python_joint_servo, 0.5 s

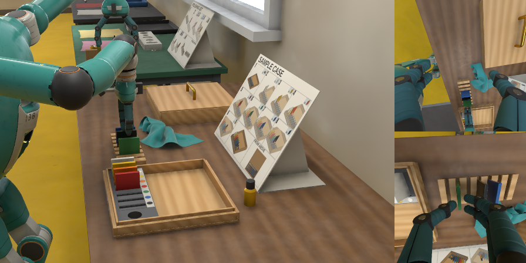R joints 95 51 -64 111 90 -91 -23, 433 -75 106, -1 7 -100, -22 97 7, 13, tips 0 -15 145, 12 15 147, -12 14 147. L joints 111 97 -63 121 -62 102 55, 365 298 277, 1 0 -100, 100 0 1, 110, tips 0 64 146, 12 -63 146, -12 -63 146. Torso joints 439. Base. Camera 610 -1465 638, 1 93 -36, 100 -1 0
right.servo_j([1.651, 0.895, -1.114, 1.940, 1.579, -1.596, -0.396])
right.gripper.move(0.013)
right.move_thumb(0.000, -0.015, 0.145)
right.move_index(0.012, 0.015, 0.147)
right.move_middle(-0.012, 0.014, 0.147)
left.servo_j([1.942, 1.684, -1.096, 2.120, -1.083, 1.778, 0.956])
left.gripper.move(0.110)
left.move_thumb(0.000, 0.064, 0.146)
left.move_index(0.012, -0.063, 0.146)
left.move_middle(-0.012, -0.063, 0.146)
torso.move(0.439)
base.move(0.000, 0.000, 0.000)

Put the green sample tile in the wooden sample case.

right.servo_j([1.620, 0.887, -1.133, 1.944, 1.538, -1.574, -0.396])
right.move_middle(-0.012, 0.014, 0.146)
left.servo_j([1.942, 1.685, -1.096, 2.120, -1.083, 1.778, 0.955])
left.move_thumb(0.000, 0.064, 0.145)
